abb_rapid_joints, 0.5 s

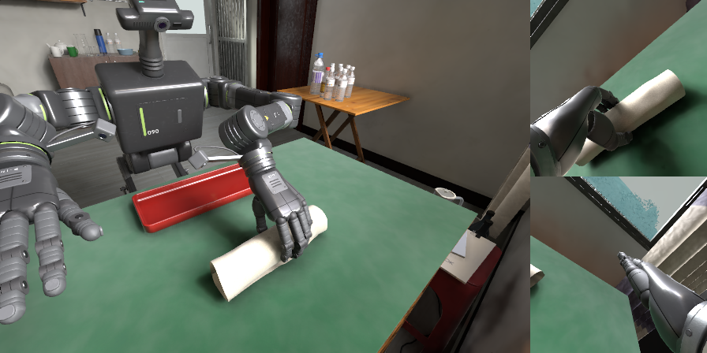R joints 130 58 -100 104 -136 52 -115, 706 -277 128, 51 0 -86, 86 0 51, 28, tips 56 104 75, 26 140 101, 4 153 102, -18 145 97, -40 123 85. L joints 111 12 -82 72 49 -75 62, 734 4 27, 14 0 -99, -99 1 -14, 49, tips 18 -14 124, 21 -78 125, 3 -78 125, -12 -77 122, -28 -75 109. Torso joints 79. Base. Camera 961 -208 368, -67 53 -53, 60 80 3
T_ROB_R: MoveAbsJ [130.3,58.2,-100.3,104.1,-135.8,51.5,-114.6], vmax, fine, tool0;
T_ROB_R: g_MoveTo 28.2;
T_ROB_R: Set_thumb [56.0,103.8,74.5];
T_ROB_R: Set_index [26.3,140.4,100.8];
T_ROB_R: Set_middle [4.4,153.4,102.2];
T_ROB_R: Set_ring [-17.8,144.8,97.1];
T_ROB_R: Set_little [-40.1,123.0,85.4];
T_ROB_L: MoveAbsJ [111.1,11.6,-81.8,71.7,48.9,-75.2,61.7], vmax, fine, tool0;
T_ROB_L: g_MoveTo 48.6;
T_ROB_L: Set_thumb [17.9,-14.3,124.4];
T_ROB_L: Set_index [20.8,-77.6,125.0];
T_ROB_L: Set_middle [3.3,-78.3,125.4];
T_ROB_L: Set_ring [-12.5,-77.4,122.2];
T_ROB_L: Set_little [-27.7,-74.9,109.1];
Set_torso [79.0];
Set_base [0.0,0.0,0.0];

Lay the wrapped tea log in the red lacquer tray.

T_ROB_R: MoveAbsJ [129.9,58.2,-100.4,104.1,-136.1,51.4,-114.4], vmax, fine, tool0;
T_ROB_R: Set_thumb [55.8,103.9,74.5];
T_ROB_R: Set_index [26.3,143.2,97.2];
T_ROB_R: Set_middle [4.5,153.2,102.2];
T_ROB_R: Set_ring [-18.0,144.6,96.9];
T_ROB_R: Set_little [-40.0,122.6,85.2];
T_ROB_L: MoveAbsJ [111.9,11.6,-82.1,71.3,49.9,-75.2,61.5], vmax, fine, tool0;
T_ROB_L: g_MoveTo 33.6;
T_ROB_L: Set_thumb [17.2,-38.8,119.5];
T_ROB_L: Set_index [20.8,-66.4,123.0];
T_ROB_L: Set_middle [4.3,-66.9,123.5];
T_ROB_L: Set_ring [-12.5,-72.4,121.2];
T_ROB_L: Set_little [-27.6,-72.6,109.1];
Set_torso [80.6];
Set_base [0.1,0.0,0.0];
